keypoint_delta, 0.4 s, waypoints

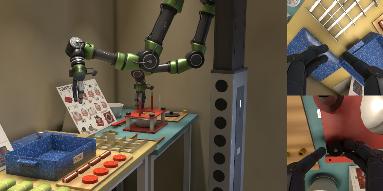R -16 428 2271, 0 100 0, -36 0 -93, 35, tips 0 -27 146, 12 25 147, -12 26 147. L -283 282 1650, 0 100 0, 36 0 -93, 27, tips 0 23 145, 12 -21 147, -12 -21 147. Base. Camera 536, 0 16 99, 100 0 0

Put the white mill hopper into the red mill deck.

R491476506491501490508501508t500509497i500494498m500493498 L500500500t500500501i500500500m500500500 B500500500
